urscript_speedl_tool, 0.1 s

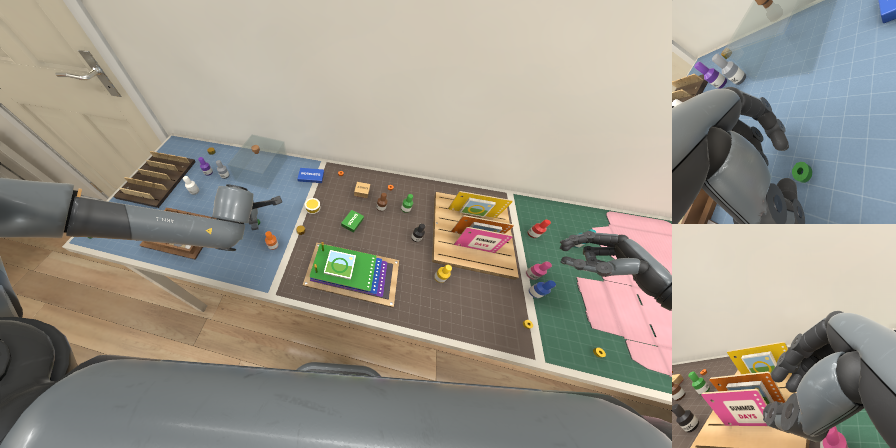R 498 480 250, -77 54 35, 35 -9 93, 21, tips 17 28 124, 25 66 125, 6 66 124, -13 40 67. L -246 612 433, 0 100 -1, 44 -1 -90, 15, tips 17 -24 108, 26 -68 109, 6 -44 75, -13 -40 66. Base. Head 4 56. Camera 640, 0 83 56, 100 0 0

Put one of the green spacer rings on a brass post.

speedl(in_tool([0.000, 0.000, 0.000, 0.00, 0.00, 0.00]), a=5) # right
rq_move(201) # right
set_thumb([0.000, 0.000, 0.000]) # right
set_index([0.000, 0.000, 0.000]) # right
set_middle([0.000, 0.000, 0.000]) # right
set_ring([0.000, 0.000, 0.000]) # right
speedl(in_tool([-0.002, 0.005, 0.071, 0.00, 0.00, 0.00]), a=5) # left
rq_move(215) # left
set_thumb([0.000, 0.000, 0.000]) # left
set_index([0.000, 0.000, 0.000]) # left
set_middle([0.000, 0.000, 0.000]) # left
set_ring([0.000, 0.000, 0.000]) # left
set_base([0.000, 0.000, 0.00])
set_head([0.00, 0.00])
